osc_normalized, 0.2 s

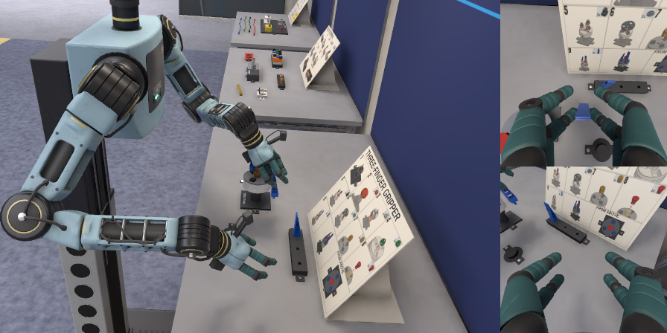R 388 -275 138, 61 47 -64, 60 -80 0, 60, tips 19 -38 131, 19 38 131, -19 38 131, -19 -38 131. L 450 38 169, 57 -1 -82, 1 -100 1, 28, tips 18 22 131, 19 -22 131, -19 -15 130, -19 14 130. Base. Camera 341 -1059 837, 2 87 -50, 100 1 6

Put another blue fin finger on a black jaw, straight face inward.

[0.000, 0.000, 0.000, 0.000, 0.000, 0.000, -0.08, 0.000, 0.000, 0.000, 0.000, 0.000, 0.000, 0.000, 0.000, 0.000, 0.000, 0.000, 0.000, -0.048, 0.270, 0.094, -0.007, 0.010, -0.007, 0.51, 0.000, 0.000, 0.000, 0.000, 0.000, 0.000, 0.000, 0.000, 0.000, 0.000, 0.000, 0.000, 0.000, 0.000, 0.000]
